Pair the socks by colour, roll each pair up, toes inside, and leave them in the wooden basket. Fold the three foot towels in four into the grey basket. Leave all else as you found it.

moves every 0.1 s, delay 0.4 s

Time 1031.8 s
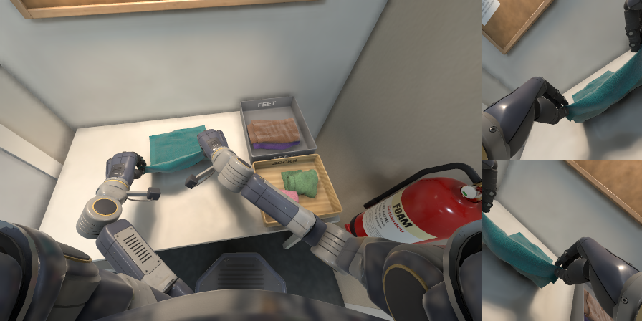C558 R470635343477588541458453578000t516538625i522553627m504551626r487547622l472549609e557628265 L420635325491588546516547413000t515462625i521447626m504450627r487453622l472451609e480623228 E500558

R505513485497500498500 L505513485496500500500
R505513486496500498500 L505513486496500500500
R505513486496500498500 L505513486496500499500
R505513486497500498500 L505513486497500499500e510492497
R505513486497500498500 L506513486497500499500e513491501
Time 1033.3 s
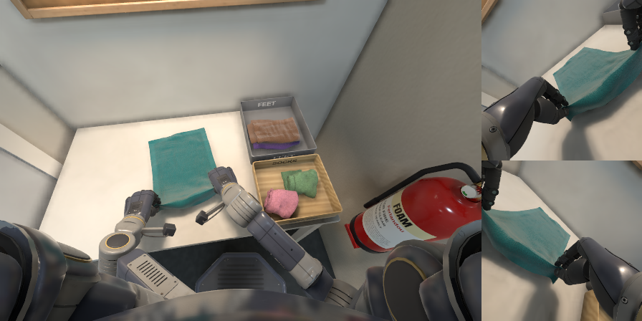C558 R478657320486596524455472585000t516537625i522553626m504551626r487547622l472549609e555631235 L429657302495596527518528406000t515463625i521447626m504450626r487453622l472451609e498608222 E500558

R498514504496500498500 L499514503495500500500e496507507
R497514507496500498500 L497514507496500500500e494509508
R497512508496500498500 L497512508497500499500e493510508
R498508507497500498500 L497508507498500499500e494508507
R499504504 L498504504
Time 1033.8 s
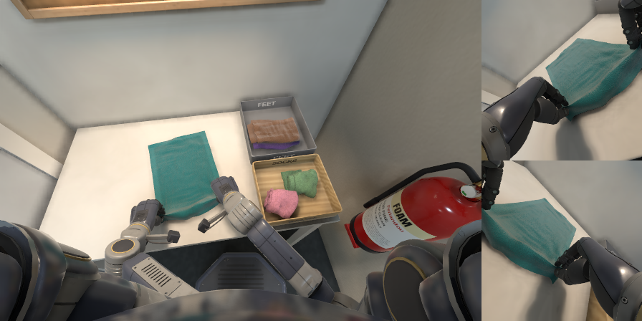C558 R480665314490598517454481586000t516537625i522553626m504551626r487547622l472549609e553630229 L431665296497598518518518403000t515463625i521447626m504450626r487453622l472451609e500606224 E500558

hold
hold
hold
hold
hold
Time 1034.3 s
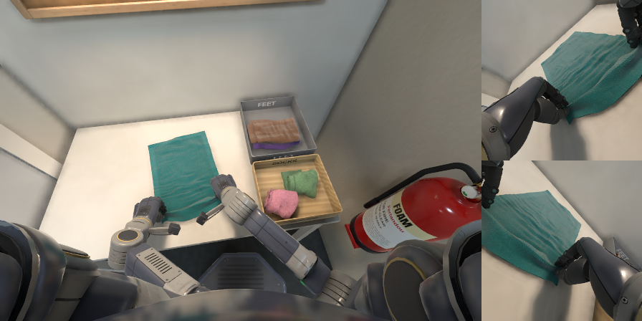C558 R479670318493599512453486587000t516537625i522553626m504551626r487547622l472549609e556632239 L430670299498599513518514403000t515463625i521447626m504450626r487453622l472451609e497610227 E500558

R499500500
L500500500
R499500499
hold
hold
hold
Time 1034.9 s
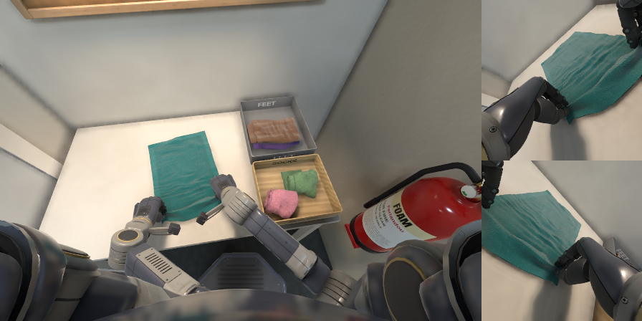C558 R479670318493599512453486587000t516537625i522553626m504551626r487547622l472549609e556632240 L430670300498599514518514403000t515463625i521447626m504450626r487453622l472451609e497610227 E500558

Rt500512496i499494498m500500499r499506501l498505501 Lt501488495i500505498m500500498r500493501l499494501
Rt499495499i499512501m500515500r499517502l498517502 Lt500505499i500490500m499486500r499484501l498484502
Rt499482500i499520500m500524500r499523501l499524501 Lt500518499i500481500m500473501r499476501l500473500
Rt499479500i499522499m500522500r500522499l502523499 Lt500521500i499478499m500479500r500477500l501481499
Ri500515498m500513499r502513499 Lm500487499r501487499
Rt500494500i500506499r501508499 Lt500506500r501493499l501494499
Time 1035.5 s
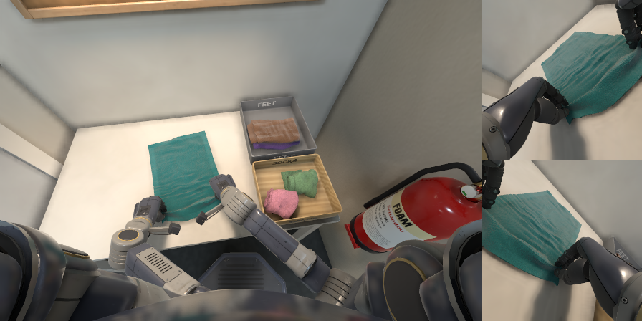C558 R479670318493599512453486587000t516537625i522553626m504551626r487548622l472550609e556632240 L430670300498599514518514403000t515463625i521447626m504450626r487452622l472450610e497610227 E500558

Rm500501500 Li500498500
hold
hold
hold
hold
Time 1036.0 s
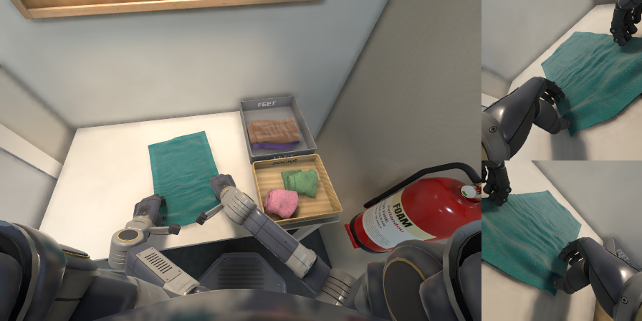C558 R479670318493599512453486587045t515517625i521577625m504577625r487576622l472579610e556632240 L430670300498599514518514403044t515483624i521423625m504423626r487424622l472423609e497610227 E500558

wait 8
R501495500 L500495499499500500500
R501490500 L500490499
R501486500499500500500 L500486499499500500500
R500483500 L499483499
R499483503499500499500 L498483502499500499500
R498484506498500499500 L497485506498499499500
R497487511498501499500e506497536 L495487511498499500500e494508510
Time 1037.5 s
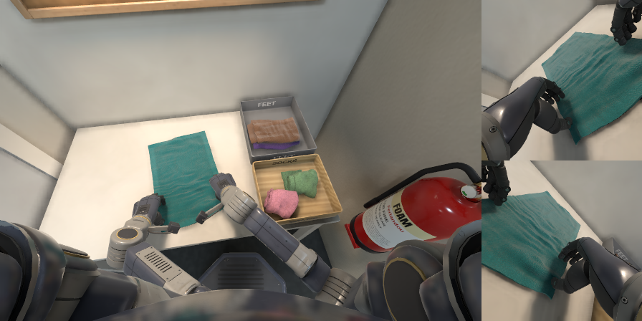C558 R479668318493599512453486587044t515517625i521577625m504577626r487577622l472579609e556632240 L430668300498599513518513403045t515483624i521423625m504423626r487423622l472421609e497610227 E500558

R495489515498501499500e505495538 L495489515498499500500e491510511
R497492515e501494530 L496492515e489511509
R496495511 L497495511
R498497505500500500500 L498497505500500500500
hold
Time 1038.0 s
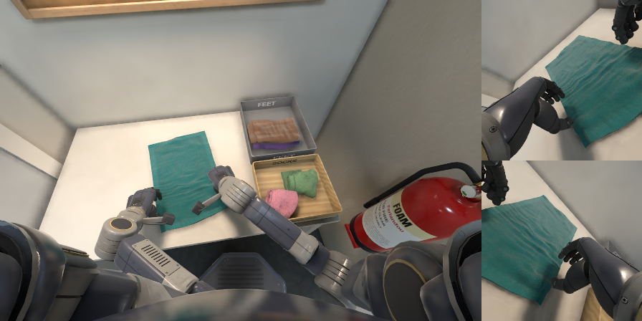C558 R478660321494599509453489588044t515517625i521577625m504577626r487577622l472579609e558631252 L429660303498600510519510402045t515483624i521423625m504423626r487423622l472421609e496612230 E500558

hold
hold
R498500505500501500500 L497500505
R495500512499501499500 L494500512499499500500
R493501519499502499500 L492501518499498499500
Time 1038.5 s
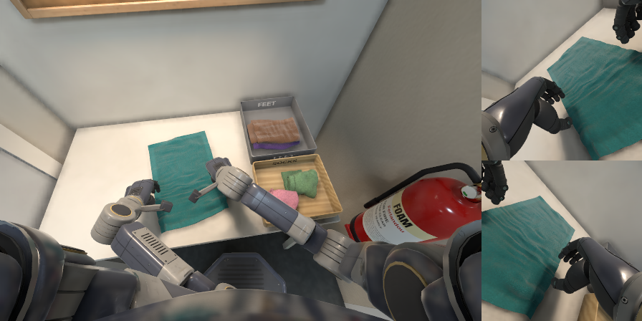C558 R477658326495600508454491588044t515517625i521577625m504577626r487577622l472579609e558629261 L427657307498600508520508402045t515483624i521423625m504423626r487423622l472421609e492616232 E500558

R492502522499502500500 L490502522499498499500
R492503523499502500500 L490503523499498500500e475515510
R492503523499502500500 L490503522499498500500e474513509
R492504521499503500500 L491505521499497500500e472513506
R493506519499503499500 L492506519499497500500e468513501
